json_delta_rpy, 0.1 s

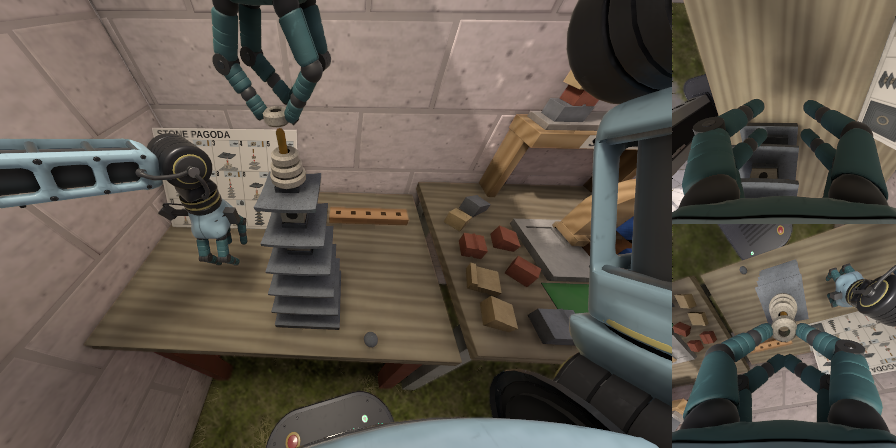R 405 -24 1163, 4 -1 -100, 51 86 1, 21, tips 19 -18 130, 19 19 131, -19 5 127, -19 -5 127. L 473 140 849, 0 0 -100, 96 -27 0, 40, tips 18 28 131, 19 -28 131, -19 -28 131, -19 28 131. Base. Camera 131 -18 1252, 66 -16 -73, -23 -97 0

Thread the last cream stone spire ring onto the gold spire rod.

{"right": {"position": {"x": -0.5, "y": -0.3, "z": -1.7}, "rotation": {"roll": 0.2, "pitch": -0.3, "yaw": 0.0}, "grip": 0.06}}
